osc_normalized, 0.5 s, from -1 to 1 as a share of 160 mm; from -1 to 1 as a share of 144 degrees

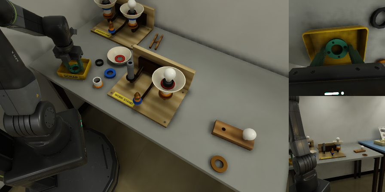R 206 293 21, 0 0 -100, 90 -44 0, 57. Camera 320 -379 661, 20 53 -83, 95 -32 2

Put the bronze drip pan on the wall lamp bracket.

[-0.004, -0.004, 0.028, 0.000, 0.000, 0.000, -0.24]
